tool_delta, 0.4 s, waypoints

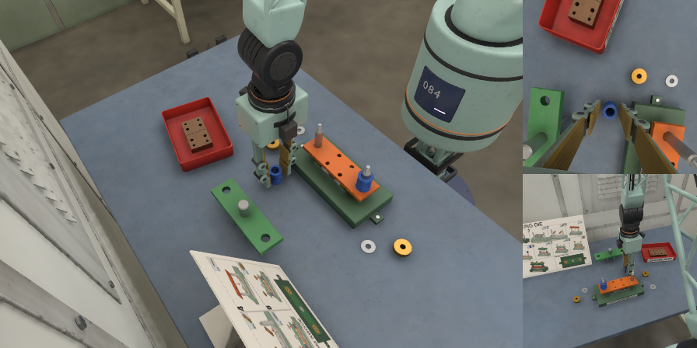R -12 754 552, 0 100 0, 81 0 58, 48. Base. Camera 790, -5 81 59, 100 6 0

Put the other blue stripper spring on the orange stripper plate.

R500500499500499500476 B500499500
